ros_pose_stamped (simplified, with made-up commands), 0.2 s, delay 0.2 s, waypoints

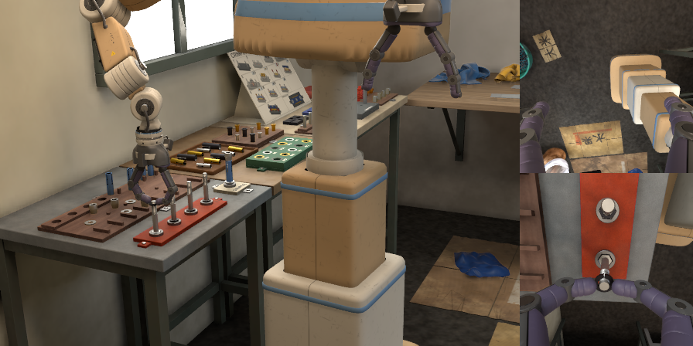R 205 -358 74, 0 0 -100, -11 99 0, 15, tips 0 -18 130, 0 13 131. L 294 285 415, 0 0 -100, 0 -100 0, 126, tips 0 75 146, 0 -74 147. Base. Camera 1383 713 641, -79 -53 -30, -54 84 -3
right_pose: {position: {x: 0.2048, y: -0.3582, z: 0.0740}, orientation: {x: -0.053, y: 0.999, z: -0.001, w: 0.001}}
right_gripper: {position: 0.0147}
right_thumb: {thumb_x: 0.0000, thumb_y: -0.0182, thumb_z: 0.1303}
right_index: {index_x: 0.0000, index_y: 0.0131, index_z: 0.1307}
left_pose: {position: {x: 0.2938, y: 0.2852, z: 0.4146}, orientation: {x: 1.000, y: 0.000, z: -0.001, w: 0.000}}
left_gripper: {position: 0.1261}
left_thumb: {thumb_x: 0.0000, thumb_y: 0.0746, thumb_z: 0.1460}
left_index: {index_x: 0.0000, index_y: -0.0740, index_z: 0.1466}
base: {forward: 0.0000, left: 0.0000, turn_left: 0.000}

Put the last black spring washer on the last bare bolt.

right_pose: {position: {x: 0.2047, y: -0.3581, z: 0.0396}, orientation: {x: -0.058, y: 0.998, z: -0.001, w: -0.002}}
right_gripper: {position: 0.0003}
right_thumb: {thumb_x: 0.0000, thumb_y: -0.0151, thumb_z: 0.1284}
right_index: {index_x: 0.0000, index_y: 0.0078, index_z: 0.1283}
left_pose: {position: {x: 0.2935, y: 0.2847, z: 0.4147}, orientation: {x: 1.000, y: 0.000, z: 0.000, w: 0.000}}
base: {forward: 0.0001, left: -0.0001, turn_left: 0.001}
